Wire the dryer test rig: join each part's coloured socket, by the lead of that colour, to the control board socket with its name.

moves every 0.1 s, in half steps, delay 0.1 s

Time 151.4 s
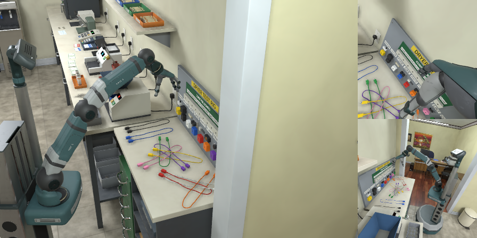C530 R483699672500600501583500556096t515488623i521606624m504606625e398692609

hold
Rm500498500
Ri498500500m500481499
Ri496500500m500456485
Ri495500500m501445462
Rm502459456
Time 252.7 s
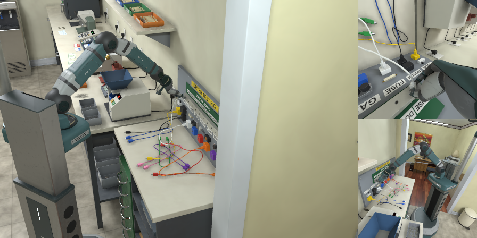C530 R504735729584553494475549583007t515532624i516562626m507545562e417634665

Rt500496500m500499507
Ri500502499m500497507
R498498500m500500507
R486486500500498500500i500499500
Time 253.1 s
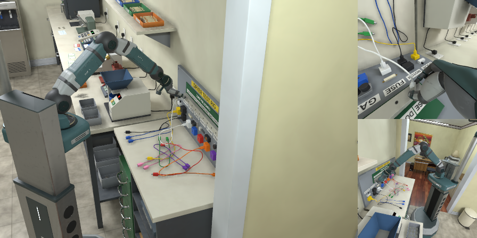C530 R503734729584553494475549583012t515528624i515567625m507542569e417634665

R473474496502498500500m499501504
R461470482507506503500
R458474466512516510500m500500502
R472494450517528516500
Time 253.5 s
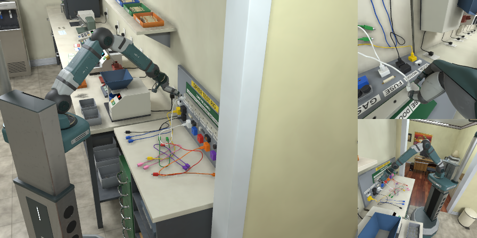C530 R496729725582556493477545587012t515528624i515566625m506543573e411627661

R491516439519538521500
R500526435521542521500
R502528433521544521500
R502526433523544519500
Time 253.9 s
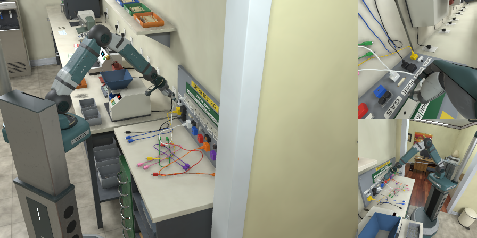C530 R494733713571568482495530595012t515528624i515566625m507543574e411625657

R502526433523544519500
R504526435523544519500
R502526435523542517500
R502528433523544517500
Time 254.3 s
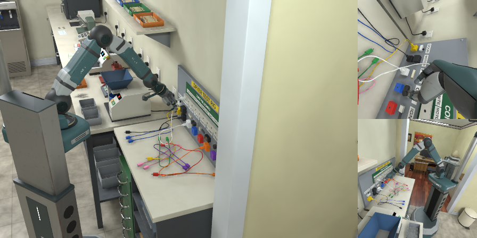C530 R493740697551582474527513595012t515528624i515566625m507543574e414624652

R502526433523544517500
R502526435523544517500
R502526435522544515500
R502526433522544513500
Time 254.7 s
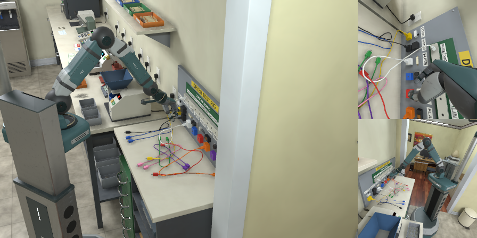C530 R493746684532592476556502583012t515528624i515566625m507543574e417624647

R502526433524544513500
R502526433524546513500
R502528433524546511500
R502528431524544511500
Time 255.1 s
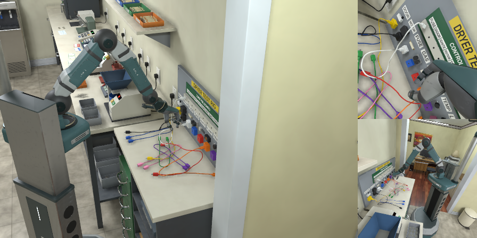C530 R493751672518597484578496562012t515528624i515566625m507543574e420625643

R500526431524544511500
R500526433524546509500
R500528433524546509500
R500528431524546509500
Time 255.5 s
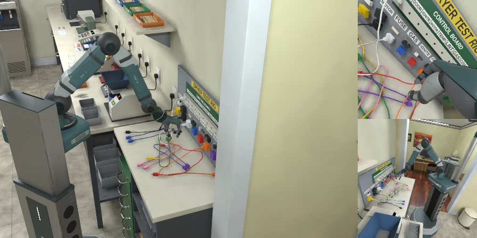C530 R492758657506600500596494528012t515528624i515566625m507543574e425628636

R500526431523546507500
R498526432523546507500
R498528434523544505500
R501538437523542505500
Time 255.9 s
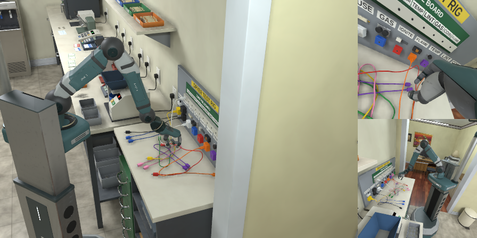C530 R491764644504599516600497493012t515528624i515566625m507543574e430631630

R504550447521538503500
R511556468512524502500
R515556490
R512544498
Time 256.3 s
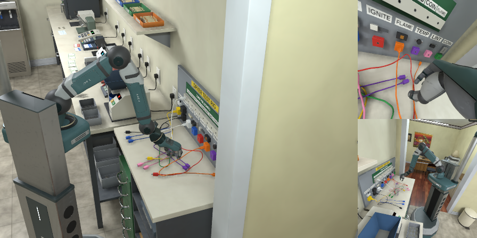C530 R493774637506597525597501475012t515528624i515566625m507543574e435638626

R508528501
R504514499
R502508500
hold
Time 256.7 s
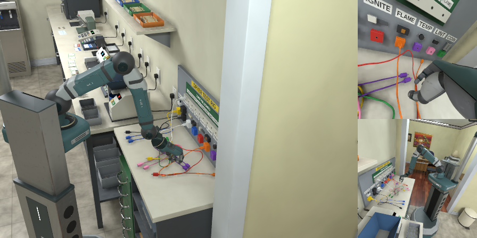C530 R495779638506597525597501475012t515528624i515566625m507543574e440644626

hold
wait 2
R500514500
R500530502
R502540502
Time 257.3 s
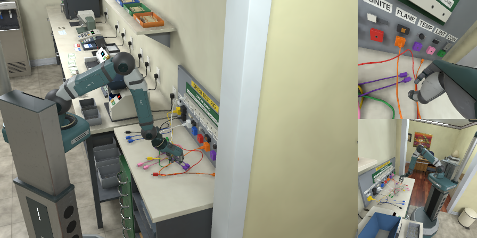C530 R495782638506597525597500475012t515528624i515566625m507543574e441647627

R502544500
R502540498
R503530493
R507516481500504498500
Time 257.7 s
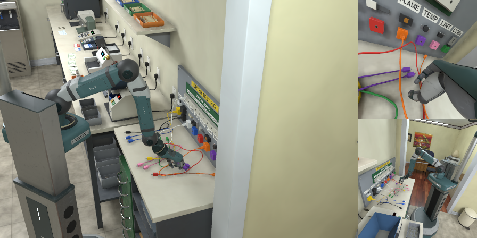C530 R495790638506597525597500475012t515528624i515566625m507543574e445655627

R511506468500508498500
R514502457500510500500t499501500i500499500
R519502449500510500500t500510498i501491498m500500498
R520502442500512500500t501518495i503483495m500500497
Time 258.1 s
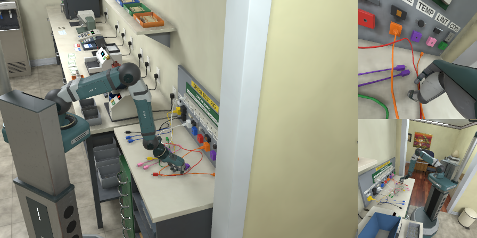C530 R498791631508597525595500469011t516528624i515565625m507543574e445656622

R519502438500512500500t499498501i500502501m500500501
R513500439500512500500
R509500438500512500500i498511503
R502502435500514500500t498493501i499506501
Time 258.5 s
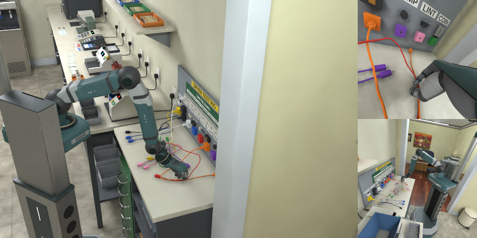C530 R502791618510597524592500461007t517531624i516563625m507543574e445657614

R498502434500514500500t497495500i498504500
R492504436500512500500
R491504437500512500500t497498500
R488504435500512500500
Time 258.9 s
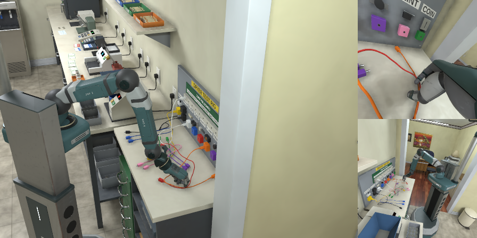C530 R501791605512597523588500452014t516526624i515566625m507543575e444657607

R488502435500514500500t497500500
R486504435500514500500
R486504435498512500500t497502500
R486504435498512500500t499508499i501494499m500500499
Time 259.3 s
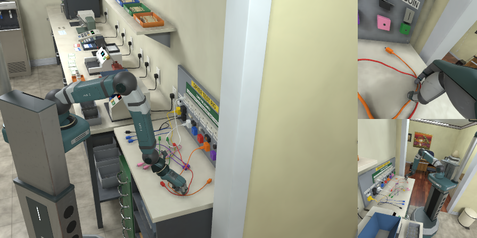C530 R499791592514597522583500444014t516526624i515567625m507543575e443656599

R488504435500512500500t501517495i503484495m500500497
R489504437500512500500t501524492i504477492
R489502443500512500500t498495501i499506502m500500501
R489498455500510498500t497486504
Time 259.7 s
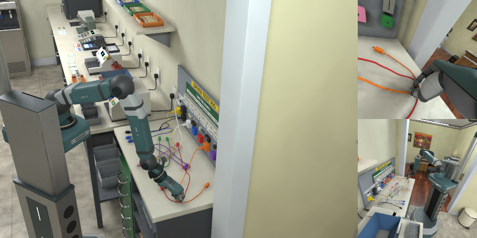C530 R497792579516597520577501436000t519540621i517551621m507543572e441657592

R491500467t494484504i497516504
R495502479498502500500t491490501i499509501
Rt488495500i499507501
Rt486499500
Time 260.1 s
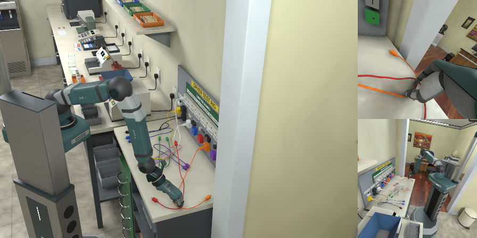C530 R496791574518597519574500433016t523523625i515565625m507543574e440657590

Rt485502499
R495504497t484505498
Rt482507497i499502500
Rt482509497
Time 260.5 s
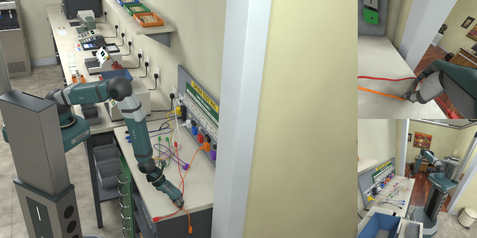C530 R496791574518597519574500433021t522520625i515568626m507543574e439657590

Rt481510497
Rt481511497i500501500
Rt481511496i501500500
R498504500t481511496i500499500
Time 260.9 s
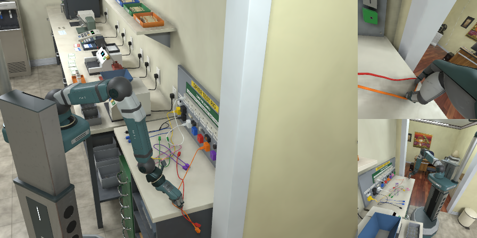C530 R496791573518596519574500433017t519524625i515568626m507543574e439657590

Rt481511496i500499500
Ri500498500
Rt495505498i501495499
Rt500499500i500498500
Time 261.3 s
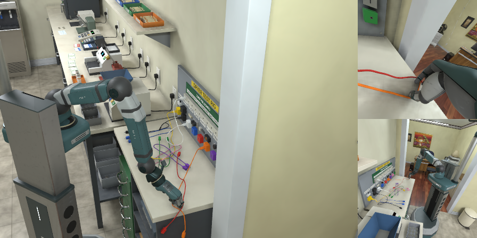C530 R496791573518597519574500433009t511531624i515567626m507543574e439657590

Rt502498501
Rt500497501
Ri500502500
Rt498497500
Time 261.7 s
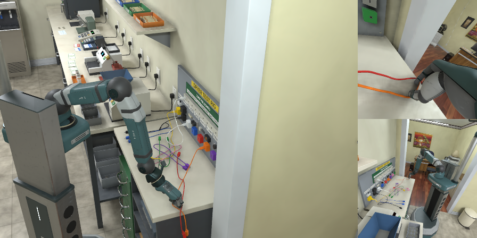C530 R495791573517597519574500433010t515530624i515565626m507543574e439657589

hold
hold
Rt498497501
hold
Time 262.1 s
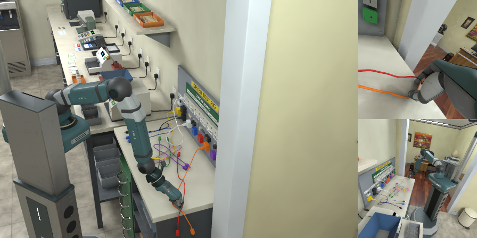C530 R496791573517597519574500433011t515529624i515566625m507543574e439657589

Rt498497501i499500500
hold
Rt498496500
hold
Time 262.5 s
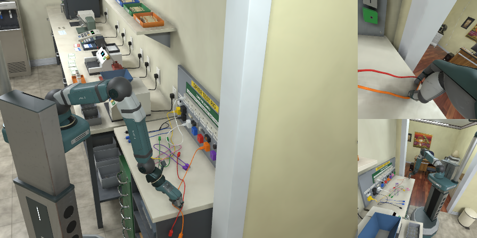C530 R496791573517597519574500433011t515529624i515566625m507543574e439657589

hold
Rt498496501
Ri501500500
hold
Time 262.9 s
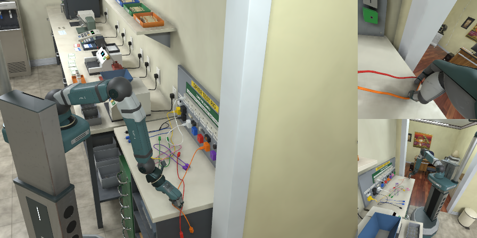C530 R496791573517597519574500433012t515528624i515566625m507543574e439657589

hold
hold
hold
Ri499500500
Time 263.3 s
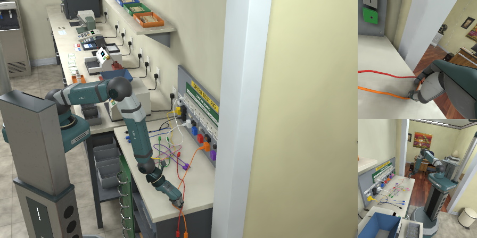C530 R496791573517597519574500433012t515528624i516566625m507543574e439657589

hold
hold
hold
hold
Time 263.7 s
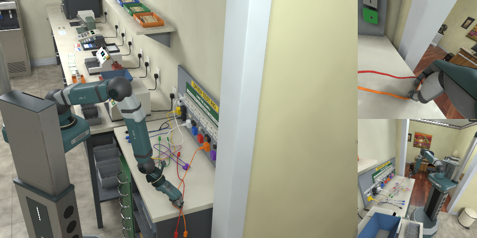C530 R496791573517597519574500433012t515528624i515566625m507543574e439657589

hold
hold
hold
hold
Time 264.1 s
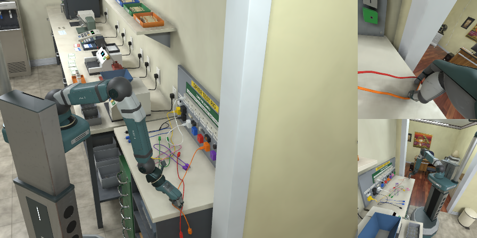C530 R496791573517597519574500433012t515528624i515566625m507543574e439657589

hold
hold
hold
hold
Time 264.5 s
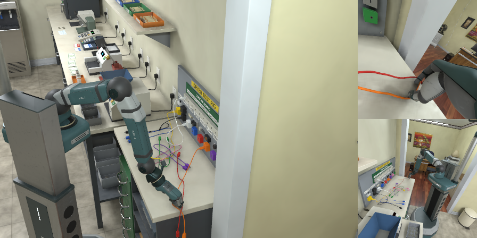C530 R496791573517597519574500433012t515528624i515566625m507543574e439657589

hold
hold
hold
hold
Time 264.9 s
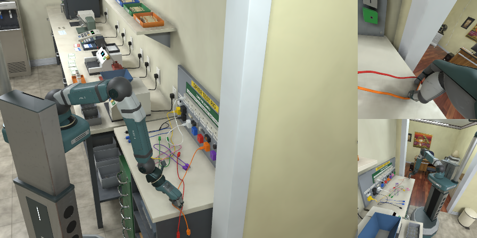C530 R496791573517597519574500433012t515528624i515566625m507543574e439657589

hold
hold
Rt497496500
hold
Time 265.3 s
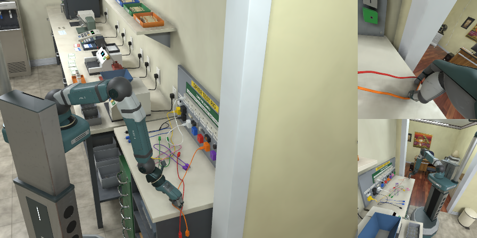C530 R496791573517597519574500433012t515528624i515566625m507543574e439657589

hold
hold
hold
hold
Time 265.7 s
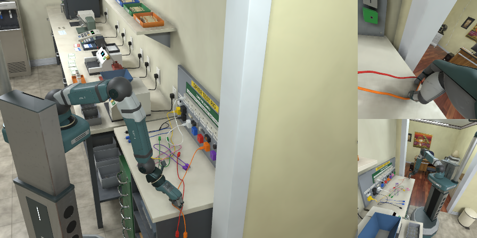C530 R496791573517597519574500433012t515527624i515566625m507543574e439657589

hold
hold
hold
hold
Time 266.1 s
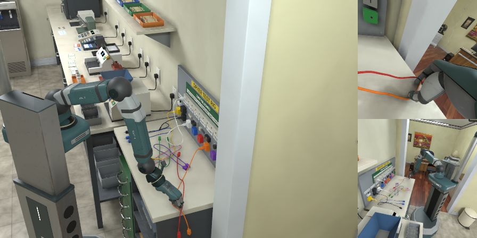C530 R496791573517597519574500433012t515527624i515566625m507543574e439657589

Rt497497501
hold
hold
Rt498498501
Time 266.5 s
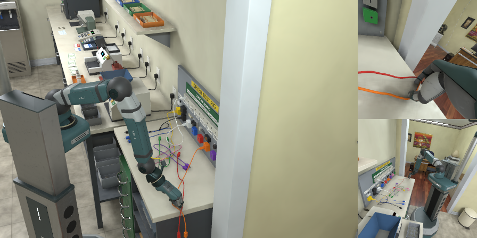C530 R496791573517597519574500433012t515527625i515566625m507543574e439657589

hold
hold
hold
hold
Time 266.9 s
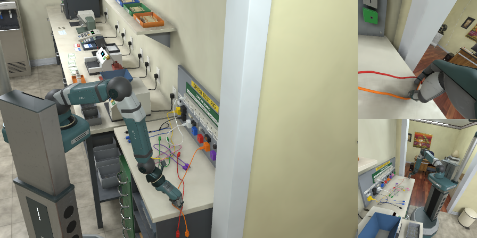C530 R496791573517597519574500433012t515528625i515566625m507543574e439657590

hold
Rt498497500
hold
hold
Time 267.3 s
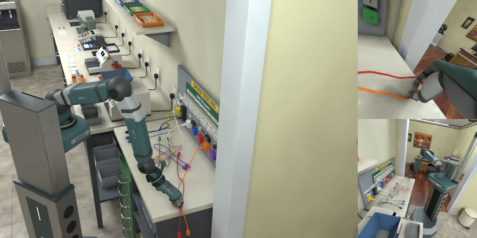C530 R496791573517597519574500433012t515528625i515566625m507543574e439657590

Rt498497500
hold
Rt498497500
hold
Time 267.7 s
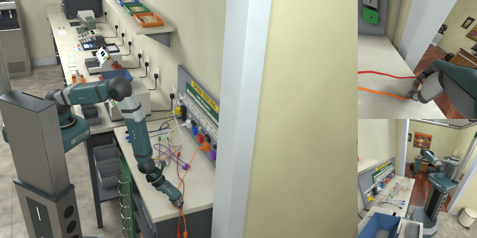C530 R496791573517597519574500433012t515528624i515566625m507543574e439657590

hold
hold
hold
Rt498498500
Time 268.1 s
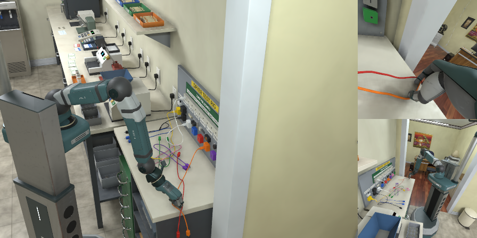C530 R496791573517597519574500433012t515527624i515566625m507543574e439657589

hold
hold
hold
hold
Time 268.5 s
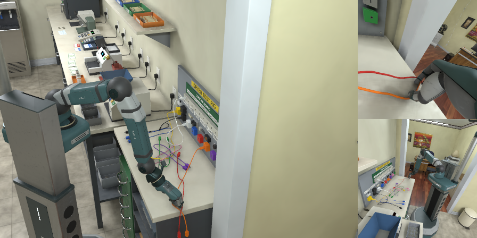C530 R496791573517597519574500433012t515528624i515566625m507543574e439657589

hold
hold
hold
hold
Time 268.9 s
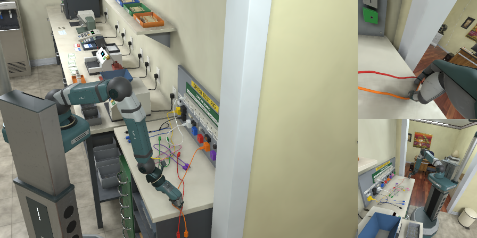C530 R496791573517597519574500433012t515528624i515566625m507543574e439657589

hold
hold
Rt497498501
hold
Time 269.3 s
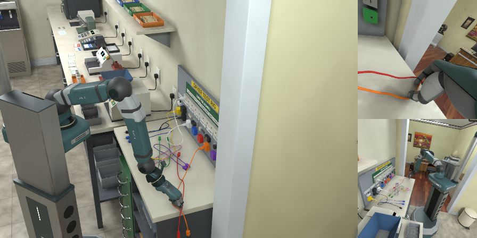C530 R496791573517597519574500433012t515528624i515566625m507543574e439657589

hold
hold
hold
hold
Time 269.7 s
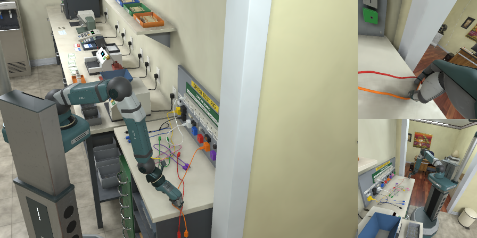C530 R496791573517597519574500433012t515528625i515566625m507543574e439657590

hold
hold
hold
hold
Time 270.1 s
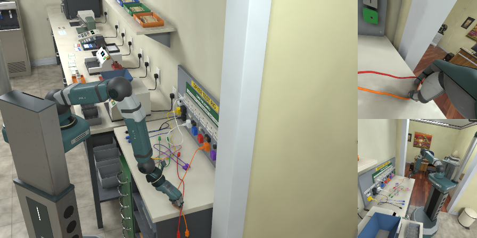C530 R496791573517597519574500433012t515528625i515566625m507543574e439657590

Rt498498500
hold
hold
hold
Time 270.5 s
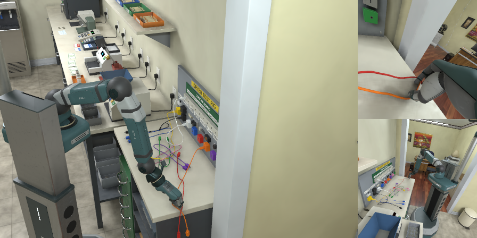C530 R496791573517597519574500433012t515528625i515566625m507543574e439657590

hold
hold
hold
hold
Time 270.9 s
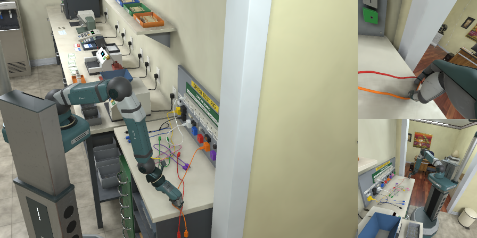C530 R496791573517597519574500433012t515528624i515566625m507543574e439657590

hold
hold
R500488502498498502500t498494500i500503500
R502472502496494503500
